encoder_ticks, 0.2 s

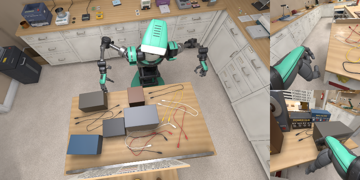R joints 94 133 -57 128 109 -54 45, 404 -449 107, 29 38 -88, 83 -56 2, 96, tips 15 -12 123, 21 106 124, 5 99 126, -13 107 122, -28 104 102. L joints 136 122 -81 138 90 -79 60, 398 397 97, 27 -40 -88, -82 -57 0, 14, tips 18 -26 107, 17 -67 108, 7 -43 74, -10 -41 66, -22 -39 59. Torso joints 100. Base. Camera 949 -222 1110, -43 0 -90, 12 99 -5
3117,3557,1401,3505,3289,1437,2558,96,15,-12,123,21,106,124,5,99,126,-13,107,122,-28,104,102,3599,3440,1131,3614,3077,1149,2733,14,18,-26,107,17,-67,108,7,-43,74,-10,-41,66,-22,-39,59,100,0,0,2048

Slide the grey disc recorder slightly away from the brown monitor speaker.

3111,3547,1399,3485,3290,1433,2557,96,15,-12,123,21,106,124,-4,123,118,-13,107,122,-28,104,102,3598,3434,1133,3616,3075,1147,2739,14,18,-26,107,17,-67,108,7,-43,74,-10,-41,65,-22,-39,59,100,0,-4,2048
